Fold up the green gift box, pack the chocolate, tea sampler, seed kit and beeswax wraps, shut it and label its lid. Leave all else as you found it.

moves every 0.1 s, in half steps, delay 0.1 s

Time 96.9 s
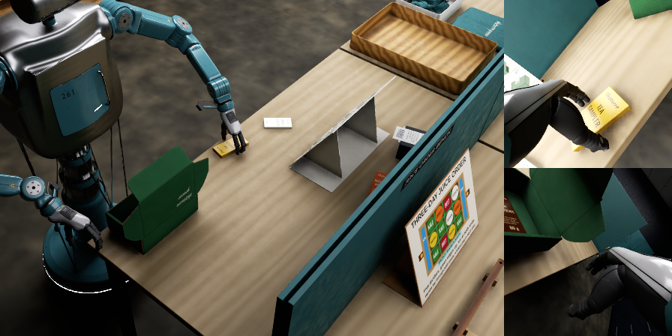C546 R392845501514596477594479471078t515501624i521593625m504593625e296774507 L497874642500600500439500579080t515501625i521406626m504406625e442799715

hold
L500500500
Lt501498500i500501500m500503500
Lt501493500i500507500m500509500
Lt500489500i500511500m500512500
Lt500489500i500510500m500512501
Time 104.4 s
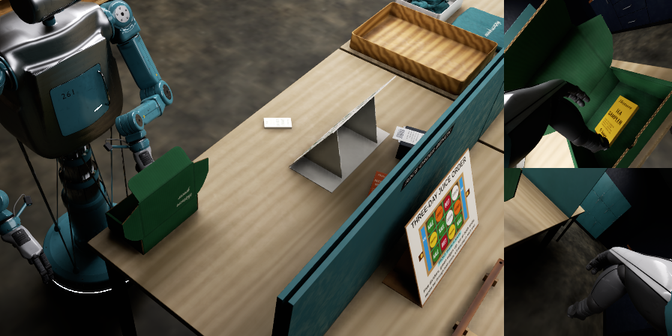C546 R364836469510599489566485426080t515500624i521594625m504595625e279762514 L432844560503600500444501583080t515501624i521406625m504406625e432821649

R434478425514534497500 L496480529502534498500
R434478423514536497500 L496480529502536498500
R434480423512536498500 L496482529502536498500
R434480423512536498500 L495482527502534498500
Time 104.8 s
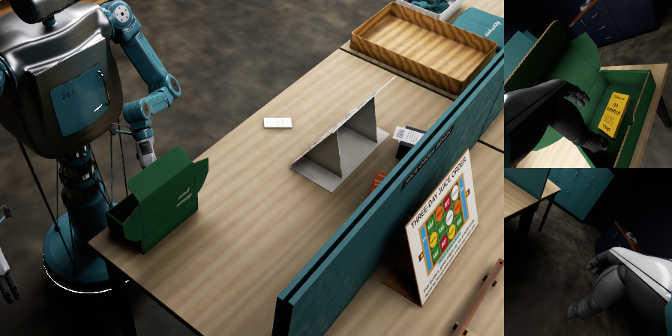C546 R350832453511599496543492410080t515500624i521594625m504595625e278759515 L431840566505600500468502595080t515501624i521406625m504406625e438819656

R433478421512536498500 L495480527502534498500
R433478420511536496500 L496480529502536498500
R447484439507528496500 L496480529500536498500
R476492472 L496480529502534498500
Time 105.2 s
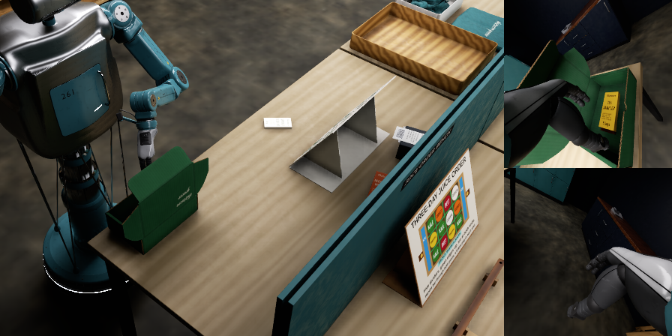C546 R336827436514599502518499402080t515500624i521594625m504595625e280760513 L430836572508600499494502600080t515501624i521406625m504406625e445815662

L496480529502534498500
R500500500 L496480529502536498500
R500500500500500500500 L496480529502536498500
L496478529502536498500
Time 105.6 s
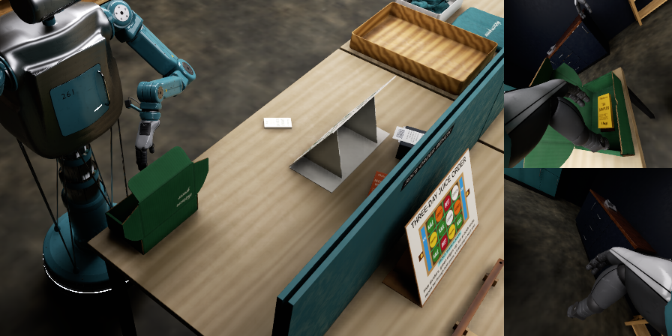C546 R334826434514599502516500401080t515500624i521594625m504595625e280760513 L429831579509600497521501598080t515501624i521406625m504406625e450811667

L496484523502526498500
L498494513500512500500
hold
L500500500
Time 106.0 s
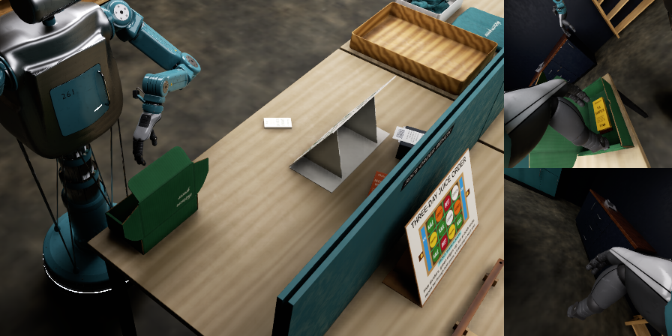C546 R334826434514599502516500401080t515500624i521594625m504595625e280760513 L429828583510599496536500593080t515501624i521406625m504406625e452808670

hold
hold
hold
R498500500
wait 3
R500500498 B501501502
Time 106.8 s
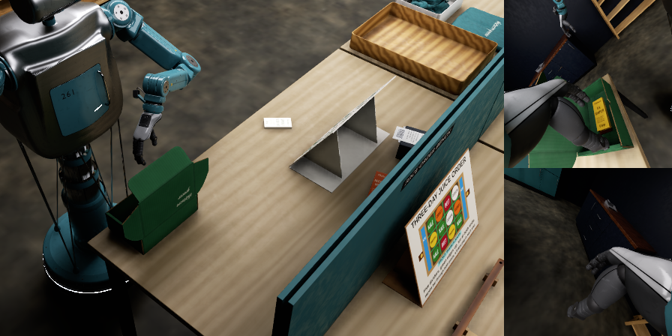C546 R334826435514599502516500401080t515500624i521594625m504595625e280760513 L429828583510599496536500593080t515501624i521406625m504406625e452808669

B504502508
R502500500 B509505517
B514508526
R504500501500500502500 B518510534
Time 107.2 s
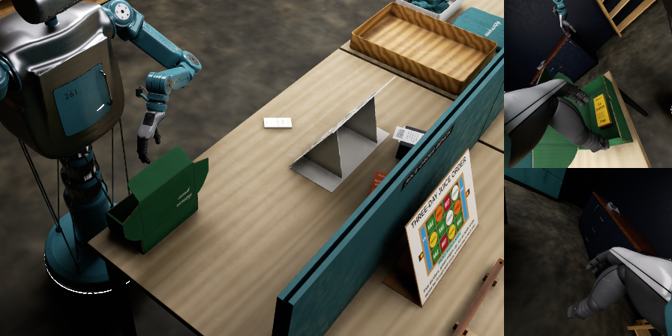C546 R347826433514599503520500402080t515500624i521594625m504595625e290760509 L435828586510599496531500595080t515501624i521406625m504406625e455808674

B521512542
B524515550
B528517556
B531519562
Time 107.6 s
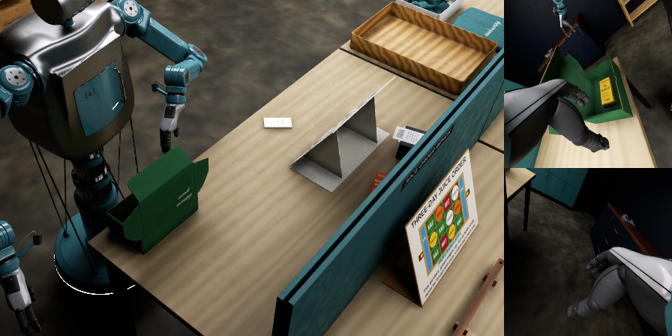C546 R390826434513599505535500406080t515500624i521594625m504595625e321760500 L453828598511599498516500599080t515501624i521406625m504406625e459808688

B533521567
B535522571
B537523575
B538524577
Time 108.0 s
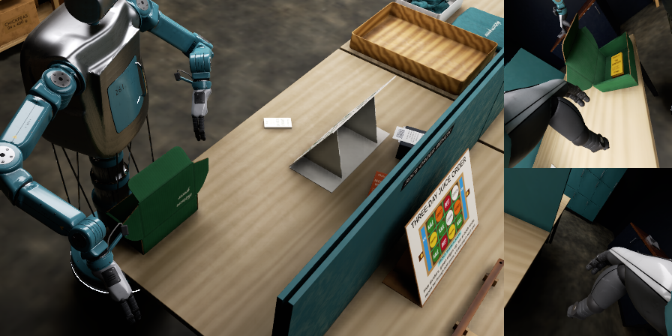C546 R450826446511599508555500416080t515500624i521594625m504595625e369760496 L476828620511599500494500600080t515501624i521406625m504406625e463808709

B538525579
B539525579
B539525579
B538524577
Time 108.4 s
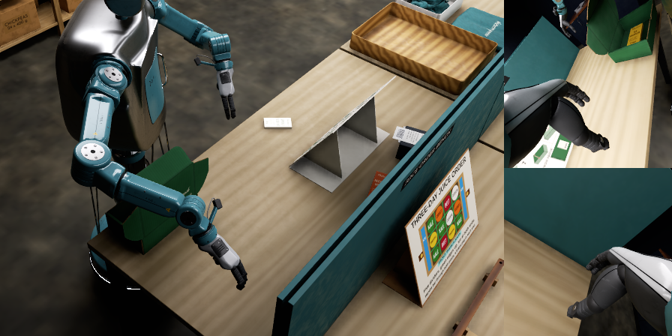C546 R514826475509599510573500432080t515500624i521594625m504595625e422760504 L496828650510599503470500595080t515501624i521406625m504406625e461808733

B536523574
B534522571
B533521567
B531519561
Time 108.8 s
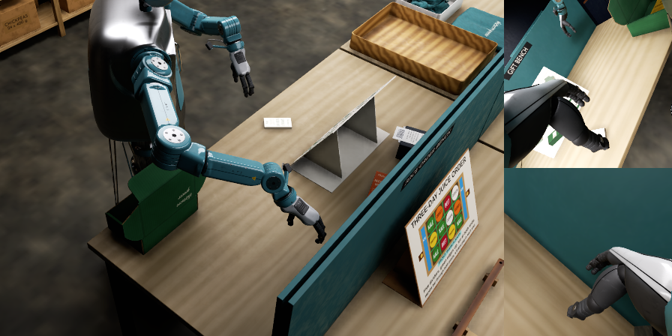C546 R563826514507599512587500450080t515500624i521594625m504595625e468760522 L507828681509599505450500586080t515501624i521406625m504406625e454808754

B527517555
B524514549
B521512541
B517510533
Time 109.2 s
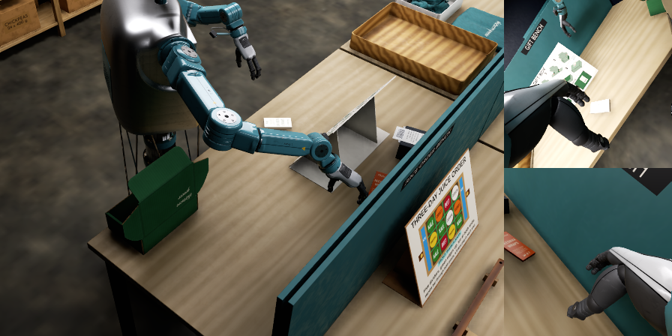C546 R591826547505599513593500464080t515500624i521594625m504595625e496760540 L510828703508599506437501577080t515501624i521406625m504406625e446808767

B512507525
B508504517
B504502508
hold
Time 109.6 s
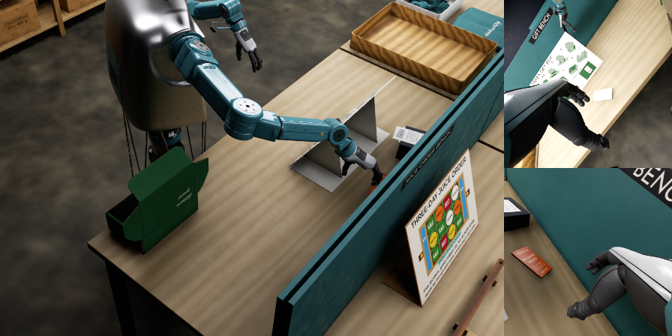C546 R600826560504599513595500470080t515500624i521594625m504595625e505760547 L510828712508599507433500574080t515501624i521406625m504406625e443808772

hold
hold
hold
hold
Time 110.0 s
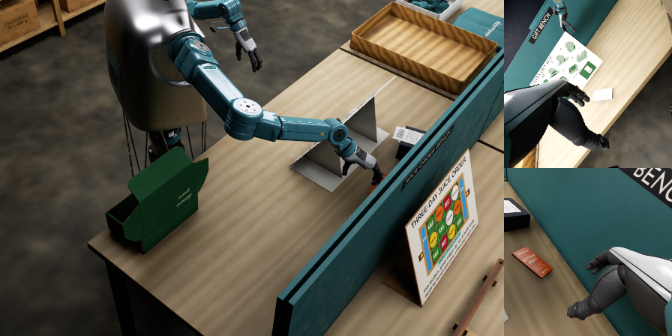C546 R600826560504599513595500469080t515500624i521594625m504595625e505760547 L510828711508599507433500574080t515501624i521406625m504406625e443808772

R500502500 L500502500
R500512500e500510500 L500512500e501508504
R500526500e502526500 L500526500e504522507
R500540502e502538500 L500540500e505536507
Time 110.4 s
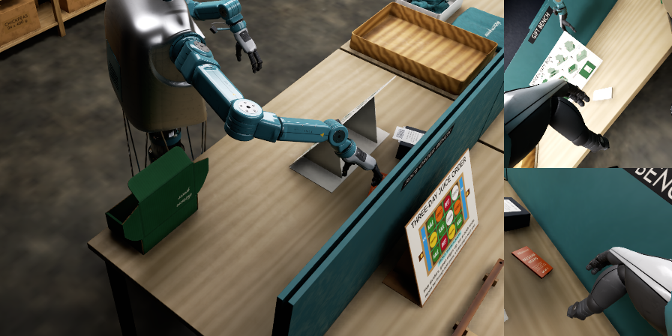C546 R600829560504599513595500469080t515500624i521594625m504595625e505763547 L510831711508599507433500574080t515501624i521406625m504406625e443811772

R502550500e504542501 L502550500e503544505
R502552500500500500500e504540501 L500552500e501544506
R500548500e504538501 L500548500e503542505
R500542500e502534500 L500542500e505542505
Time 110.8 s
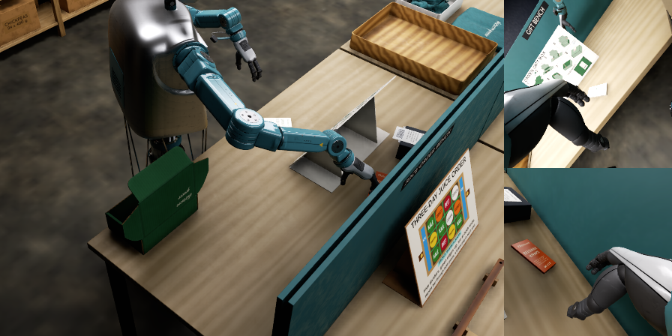C546 R600840560504599513595500469080t515500624i521594625m504595625e506771548 L510842711508599507433500574080t515501624i521406625m504406625e444820774

R500540500e502532500 L500538500e507542505
R500540500e502530502 L500540500e507542507
R500540500e504530501 L500542500e507542507
R500540500e504528501 L500540500e507542507
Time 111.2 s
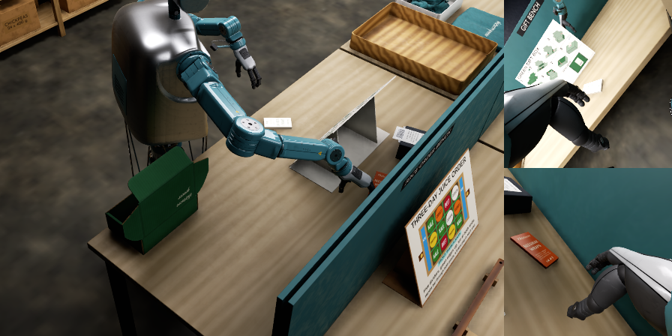C546 R600849560504599513595500469080t515500624i521594625m504595625e507778548 L510851711508599507433500574080t515501624i521406625m504406625e445829775

R500534500e502526502 L500536500e509540506
R498524500e500518500 L500526500e514538507
R498510500 Le511520506
hold
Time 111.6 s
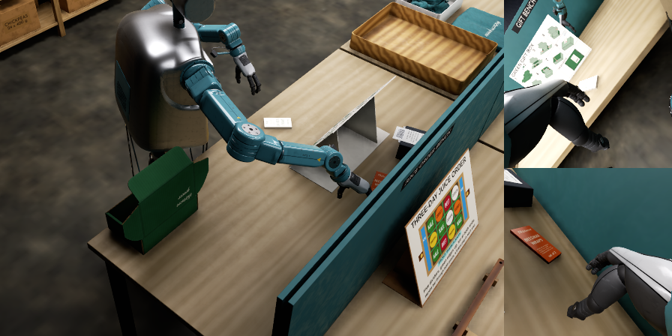C546 R600855560504599513595500470080t515500624i521594625m504595625e507782548 L510857711508599507433500574080t515501624i521406625m504406625e448837776

L498498500
R500502500
hold
R502502502 L504502497500502500500
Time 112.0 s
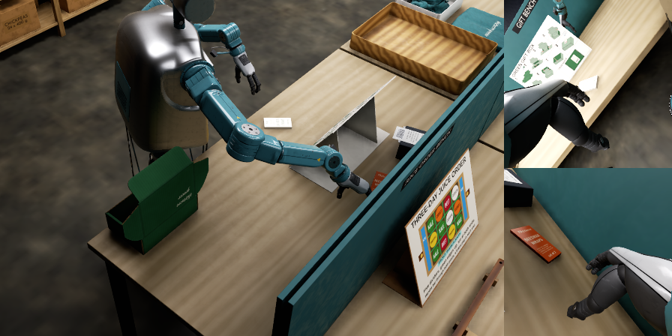C546 R600854560504599513595500469080t515500624i521594625m504595625e507782548 L510856711508599507433500574080t515501624i521406625m504406625e448836776

R516508511502502500500 L522506475500514500500
R533516522502504498500 L546512452500528500500
R544524526502504498500 L561514439500536500500
R546522528504504499500 L561512437500536500500
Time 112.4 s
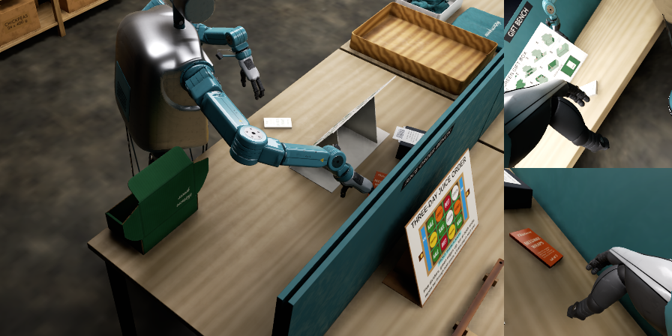C546 R606857564505599514595500467080t515500624i521594625m504595625e511790550 L518858703509599505447500585080t515501624i521406625m504406625e458836770

R542520528504504499500 L557512438500536500500
R542520528504504497500 L559514439500538500500
R544520528502504498500 L559514439500538500500
R544522528502504498500 L559512439500536498500
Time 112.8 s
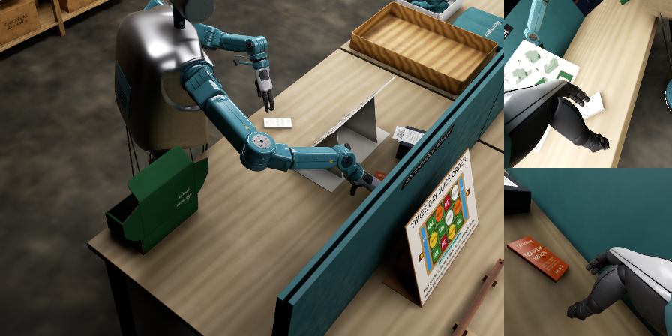C546 R615862570506598517594500465080t515500624i521594625m504595625e519801557 L531861689509600503472499596080t515501624i521406625m504406625e473833758

R542522528504504497500 L559512439500536498500
R540520527504504497500 L556512442500534500500
R528512517 L535510462500522500500
L514504487
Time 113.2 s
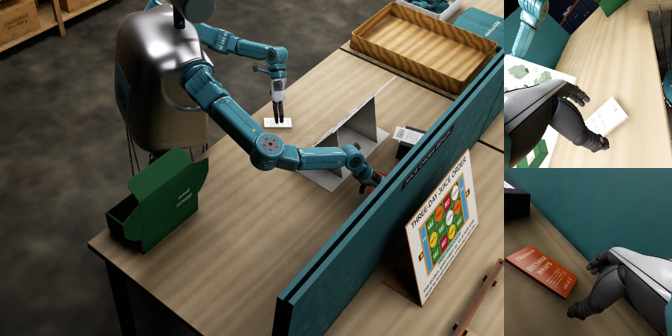C546 R624866575508598519593500462080t515500624i521594625m504595625e525807565 L542864677510600501495500600080t515501624i521406625m504406625e484827744

R500498502
hold
R500502500500502500500
L500502500
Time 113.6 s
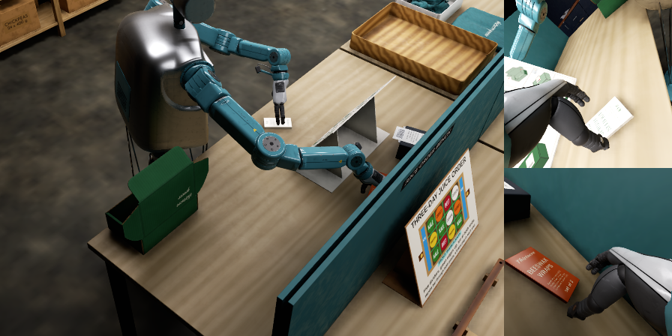C546 R624865576508598518592499462080t515500624i521594625m504595625e526808565 L542864677510599501495500600080t515501624i521406625m504406625e485827744

hold
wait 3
R498500498
hold
R500500500
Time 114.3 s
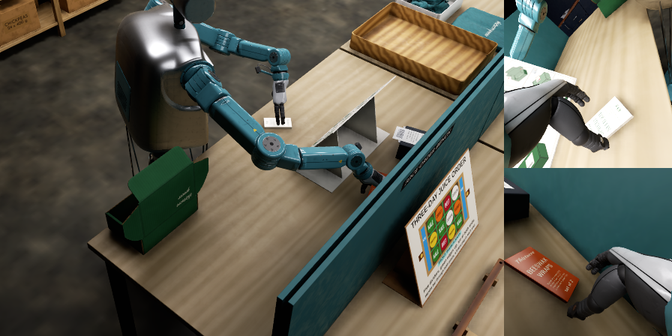C546 R623865575508598518592499462080t515500624i521594625m504595625e525807565 L542864677510599501495500600080t515501624i521406625m504406625e485827744

hold
hold
R512520528 L500526500
R523540553498500500500 L498550500
R520544551 L500552500
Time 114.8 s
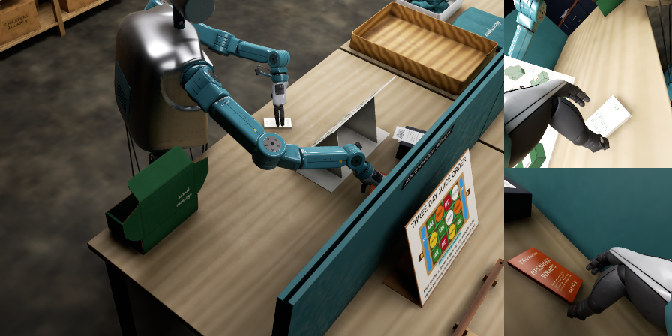C546 R626870581508598518592499462080t515500624i521594625m504595625e528811569 L542869677510599501495500600080t515501624i521406625m504406625e483829744

R512532530 L500538500
R504516511 L500520498
hold
hold
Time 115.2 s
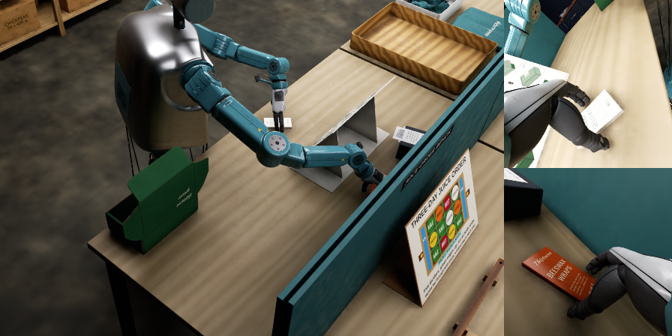C546 R628874585509598517592499462080t515500624i521594625m504595625e530813573 L542874677510599500495500600080t515501624i521406625m504406625e482831743

Rt500502500i500496500m500497500 L500502500t500497500i500504500m500503500
Rt500508500i500491500m500491500 Lt500491500i500510500m500508500
Rt500512500i500487500m500488500 Lt500487500i500513500m500512500
Rt500511500i500487500m500487500 Lt499488500i500513500m500512500
Rt500511500i500487500m500488500 Lt499489500i500513500m500512500
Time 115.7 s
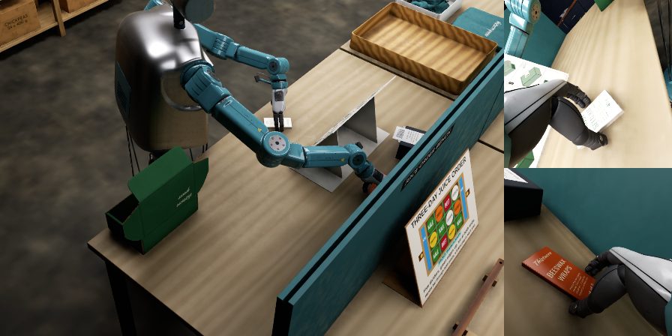C546 R628874585509598517592499462062t515508625i521583625m504587625e530813573 L542874677510599500495500600061t516491624i521415625m504415625e482831743

Rt500505500i500496500m500488500 Lt500489500i500513500m500512500
Rt500499500i499500500m500492501 Lt500501500i500505501m500501500
Rt501505500i499497500m500502501 Lt500495500i500501500m500500499
R500504502t501511499i500494499m500502499 Lt501489499i500503500m500501499
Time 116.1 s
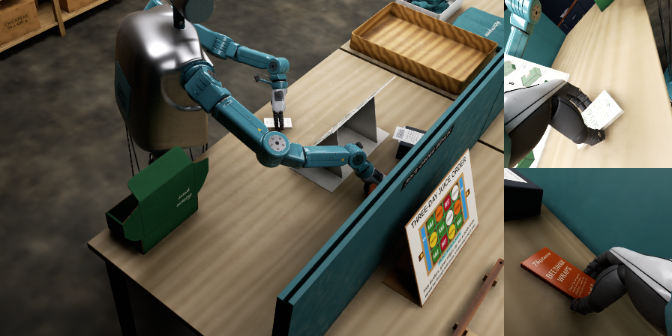C546 R628873585509598517592498462056t515509625i521579625m504579626e530813573 L542874677510599500495500600053t515489625i521421626m504421626e482831743

Rt501516499i500492499m500501499 Lt501485498i500505499m500503499
R500502500t501514499i500492499m500499500 L500498502t501487498i500506499
R499488494t501515499i500490499m500496500 L498472502t500486498i500509499m500507499
R496474489i500489499 L497444505500498500500i500510499
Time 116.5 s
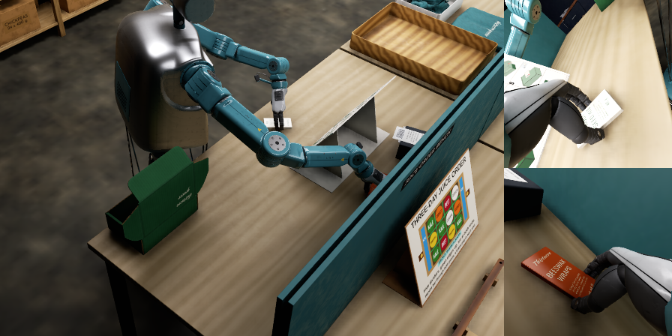C546 R627873585508598517592499462053t515512625i521579625m504580625e530813573 L542873678510599500495500600051t515486624i521420625m504420625e482831743

R489468476 L483440518500486500500
R484472462 L466454533500472500500
R483476456 L458472543500466500500
R481478455 L456484547500464500500
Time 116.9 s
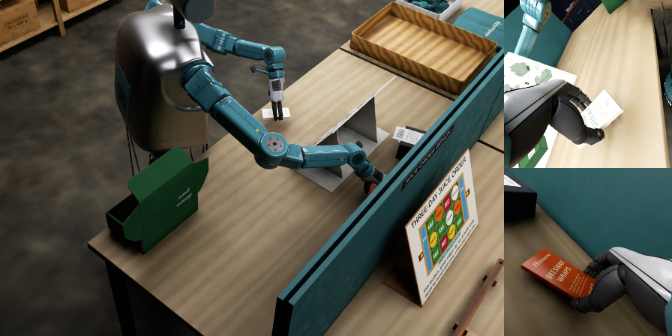C546 R625868579508598517592499462053t515512625i522579626m504580625e526809567 L537862683510599502481500598051t515486624i522421625m504421625e478831753

R475480454 L454488548500462500500
R467482456 L454488546500462500500
R458482462 L456490545500464502500
R450482465 L456490545500464502500
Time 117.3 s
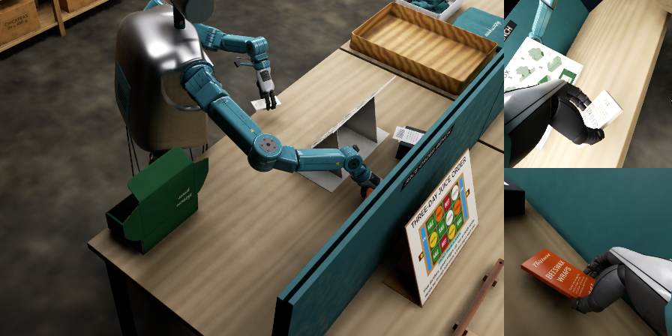C546 R619863569508598517592499462053t515512625i522579626m504580625e520803558 L527859693510599505455500589051t515486624i522421625m504421625e467835763

R445484470 L456490547500462500500
R442484475 L456490547500462500500
R440484475 L454488548500464502500
R444486476 L458490543500466502500
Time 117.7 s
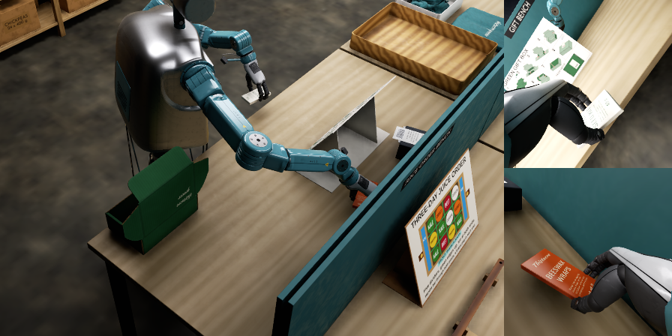C546 R607860563509598517592499462053t515512625i522579626m504580625e511789549 L518857703508599507432500573051t515486624i522421625m504421625e456837771

R465492487 L475494527500478500500
L492498510
R500502498
hold
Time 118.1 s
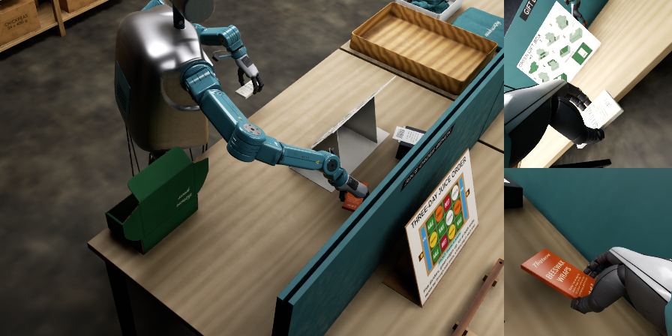C546 R600859560508598517592499462053t515512625i522579626m504580625e508783548 L513856708507599508423500563051t515486624i522421625m504421625e452838773

R500498500
R500488500e498494498 L500490500e500490498
R500472500e496482499 L500474500e495474497
R500456498e493470497 L498456498e495458495
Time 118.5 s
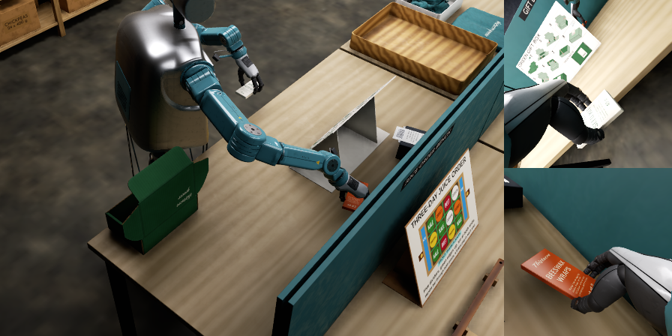C546 R601857560508598517592499462053t515512625i522579626m504580625e508781548 L513854708507599508423500564051t515486624i522421625m504421625e452835772

R498448498e493464497 L498448498e497450496
R500450500e493464497 L500450500e497450496
R500456502e495468497 L502454500e495454497
R500460502e496474499 L500460500e493456495
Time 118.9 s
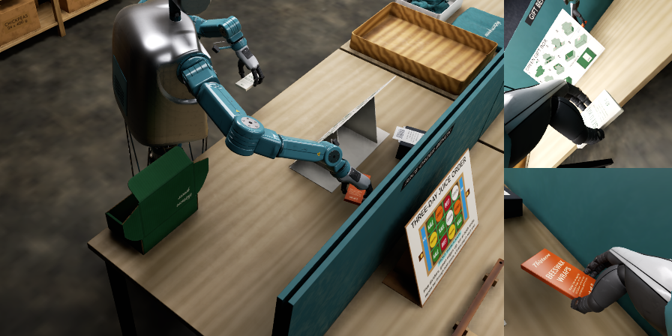C546 R600846560508598517592499462053t515512625i522579626m504580625e506773547 L513843708507599508423500564051t515486624i522421625m504421625e451824772

R500464500e496476499 L500464500e491456498
R502472500e498480500 L500472500e487460496
Le489476496
hold
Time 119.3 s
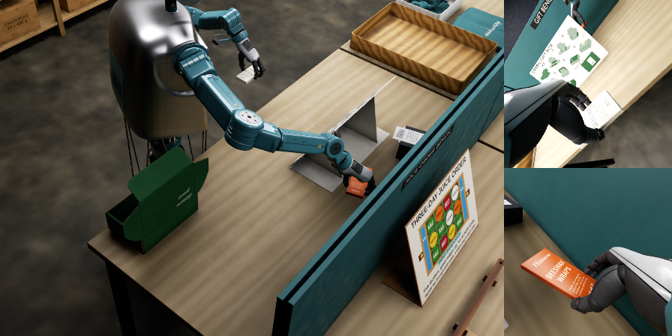C546 R601839560508598517592499462053t515512625i522579626m504580625e506769547 L513836708507599508423500564051t515486624i522421625m504421625e449816771

hold
R500498500
hold
L500498500
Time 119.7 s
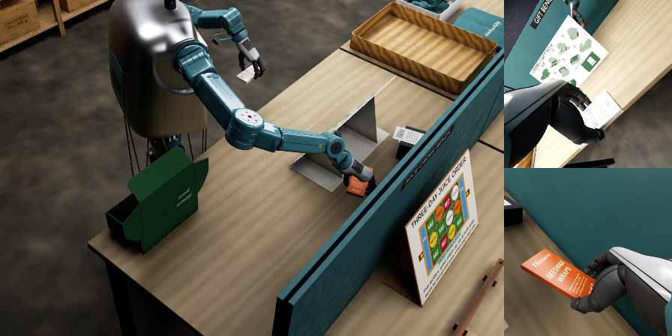C546 R601839560508598517592499462053t515512625i522579626m504580625e506769547 L513837708507599508423500564051t515486624i522421625m504421625e449817771

B497499496
B493496488
B489493479
B484491471
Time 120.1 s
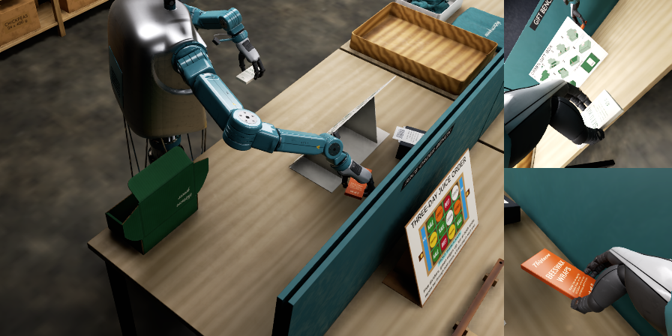C546 R597839555509598517591499459053t515512625i522579626m504580625e500769542 L513837705507599508425500566051t515486624i522421625m504421625e451817768

B479489463
B474487455
B470485448
B466483442
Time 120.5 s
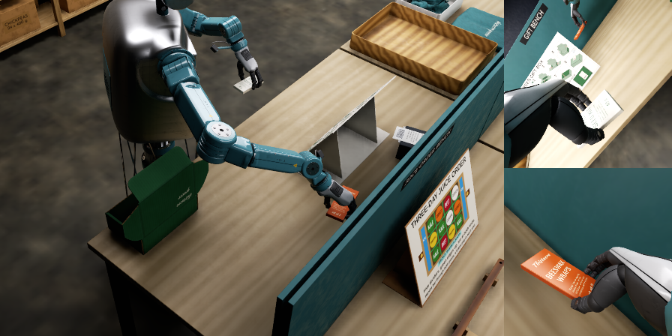C546 R575839526511598516586499448053t515512625i522579626m504580625e475769525 L510837685508599507433500575051t515486624i522421625m504421625e457817754

B463482436
B461481431
B458480427
B456479424
